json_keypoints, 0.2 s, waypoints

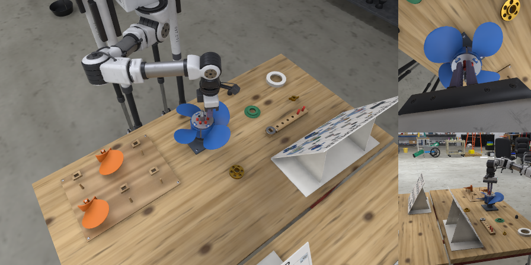R 667 -24 165, 0 1 -100, 87 -49 0, 9. Base. Camera 1177 -411 952, -48 32 -82, 57 82 -1
{"arm": {"points": [666.3, -25.2, 284.7, 654.3, -17.4, 164.7, 679.4, -31.3, 164.8]}, "base": [0.0, 0.0, 0.000]}

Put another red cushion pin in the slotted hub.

{"arm": {"points": [665.8, -25.2, 270.8, 657.7, -19.5, 150.8, 675.2, -29.3, 150.8]}, "base": [-0.1, 0.1, 0.000]}
